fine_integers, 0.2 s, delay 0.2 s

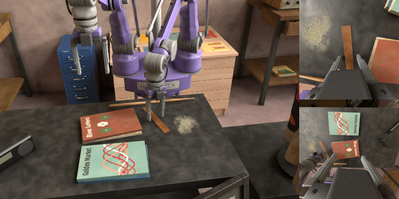R 538 -243 288, 0 0 -100, 0 -100 0, 80. L 437 -37 21, 0 -1 -100, 42 -91 1, 48. Camera 1355 -79 686, -84 2 -54, 4 100 -3
53825,-24304,28837,-31415,-2,-6,8000,43717,-3685,2113,30607,6777,-67,4826

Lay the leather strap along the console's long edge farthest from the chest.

53820,-24306,28841,-31415,-2,-5,8000,43734,-3669,1175,30615,6754,-67,4826
